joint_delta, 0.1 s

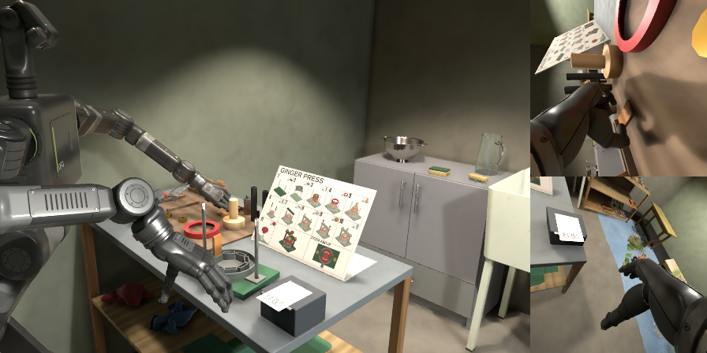R joints 69 89 -80 122 -126 56 -125, 400 -403 991, 0 0 -100, 99 -17 0, 96, tips 15 -12 123, 21 106 124, 4 106 125, -13 107 122, -28 104 102. L joints 51 74 -89 84 -9 1 35, 490 483 829, 53 38 -75, -58 82 0, 25, tips 16 -19 107, 17 -75 107, 6 -44 74, -10 -40 66, -22 -39 60. Torso joints 359. Base. Camera 435 -1117 1434, 13 95 -28, 99 -13 1

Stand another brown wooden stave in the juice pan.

Rt500500500 L426480574474493507483499t500500500i500500500m500500500r500500499l501500500 B500500500
